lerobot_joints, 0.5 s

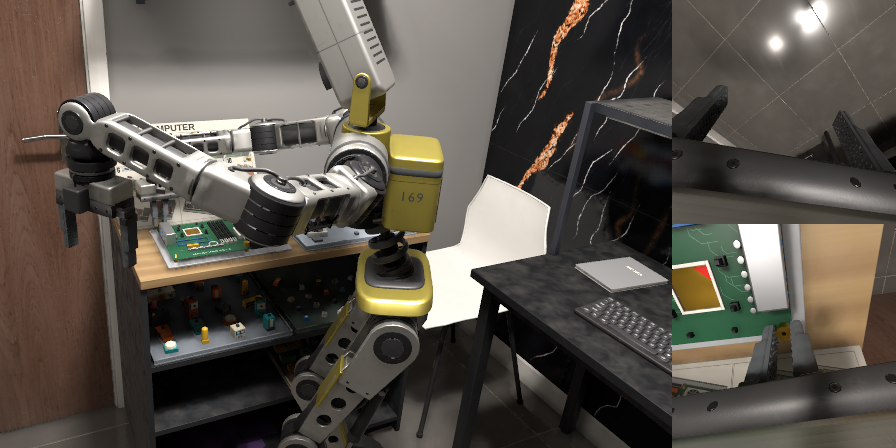R joints 69 27 -71 48 70 -84 72, 586 -269 46, 1 0 -100, 80 60 0, 15. L joints 122 68 -102 81 -81 109 -98, 432 444 333, 0 0 -100, -92 38 0, 110. Torso joints 407. Base. Camera 37 1290 798, 4 -91 -41, -99 -7 7
{"right_j1.pos": 69.4, "right_j2.pos": 27.2, "right_j3.pos": -71.4, "right_j4.pos": 47.8, "right_j5.pos": 70.3, "right_j6.pos": -83.8, "right_j7.pos": 71.8, "right_grip.pos": 14, "left_j1.pos": 121.8, "left_j2.pos": 67.6, "left_j3.pos": -102.5, "left_j4.pos": 81.4, "left_j5.pos": -80.6, "left_j6.pos": 108.6, "left_j7.pos": -98.4, "left_grip.pos": 100, "t1.pos": 407.1, "forward.pos": 0.0, "left.pos": 0.0, "turn_left.pos": 0.0}

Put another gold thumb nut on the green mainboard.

{"right_j1.pos": 67.7, "right_j2.pos": 26.2, "right_j3.pos": -66.7, "right_j4.pos": 47.0, "right_j5.pos": 66.6, "right_j6.pos": -85.3, "right_j7.pos": 132.4, "right_grip.pos": 9, "left_j1.pos": 121.7, "left_j2.pos": 67.7, "left_j3.pos": -102.5, "left_j4.pos": 81.3, "left_j5.pos": -80.6, "left_j6.pos": 108.5, "left_j7.pos": -98.5, "left_grip.pos": 100, "t1.pos": 407.6, "forward.pos": 0.0, "left.pos": 0.0, "turn_left.pos": 0.0}
